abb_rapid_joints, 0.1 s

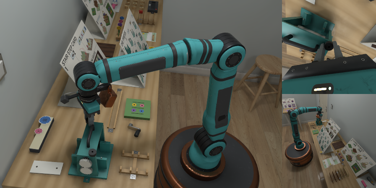R joints 0 5 94 0 81 165, 707 -4 962, 0 0 -100, 25 -97 0, 27. Camera 801 752 1783, -28 -69 -66, -95 30 9
MoveAbsJ [0.4,4.7,94.1,0.0,80.9,165.1], vmax, fine, tool0;
g_MoveTo 27.1;

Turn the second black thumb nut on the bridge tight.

MoveAbsJ [0.4,4.8,94.0,0.0,81.1,165.1], vmax, fine, tool0;
g_MoveTo 37.1;
